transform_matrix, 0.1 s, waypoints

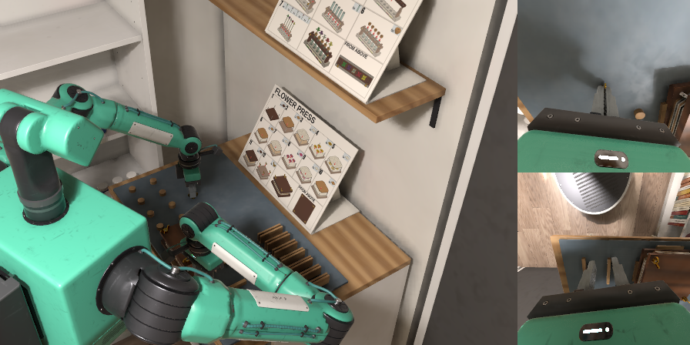R 387 -58 127, 0 1 -100, 17 99 1, 30. L 703 259 30, 0 -1 -100, -65 -76 1, 2. Base. Camera -385 -789 1366, 62 45 -64, 59 -81 0
right matrix: -0.986 0.166 -0.001 0.387 0.166 0.986 0.007 -0.058 0.002 0.006 -1.000 0.127; gripper: 0.030
left matrix: 0.757 -0.653 -0.005 0.703 -0.653 -0.757 -0.006 0.259 0.000 0.007 -1.000 0.030; gripper: 0.002
base: 0.000 0.000 0.000

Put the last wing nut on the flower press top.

right matrix: -0.986 0.166 -0.001 0.388 0.166 0.986 0.006 -0.058 0.002 0.006 -1.000 0.128
left matrix: 0.757 -0.653 -0.003 0.703 -0.653 -0.757 -0.005 0.259 0.001 0.006 -1.000 0.045; gripper: 0.000
